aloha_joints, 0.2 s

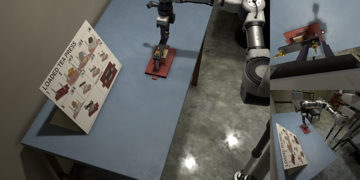R joints 71 106 -89 89 -74 92 10, 734 -240 140, -2 0 -100, 14 -99 0, 48. Torso joints 567. Base. Camera 236 787 1127, 35 -51 -78, -86 -51 -6
[1.243, 1.849, -1.557, 1.548, -1.290, 1.609, 0.166, 0.43, 0.567, 0.000, 0.000, 0.000]

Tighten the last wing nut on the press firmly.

[1.245, 1.850, -1.554, 1.551, -1.289, 1.610, 0.167, 0.43, 0.567, 0.000, 0.000, 0.000]
